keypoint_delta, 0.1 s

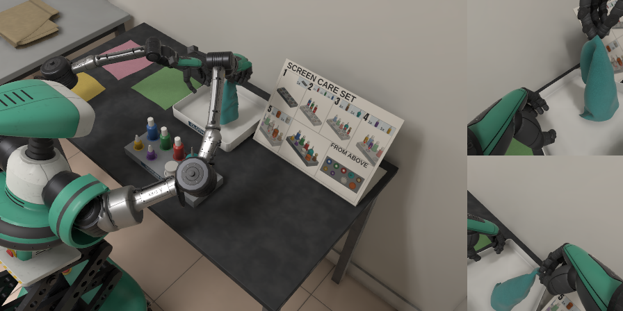R 4 910 1131, 0 98 18, 46 -16 87, 0, tips 15 44 122, 21 57 125, 4 55 124, -13 53 122, -28 55 109. L -111 1030 1242, 28 94 -18, -82 14 -56, 40, tips 15 -19 124, 21 -74 125, 4 -74 125, -13 -75 122, -28 -77 109. Base. Camera 1124, 1 75 66, 100 -1 0

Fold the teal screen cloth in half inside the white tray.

Rt502513494i499490496m500498499r500500500l500500500 L500500500496501497504499503t500500500i500500500m500500500r500501500l500500500 B500500500
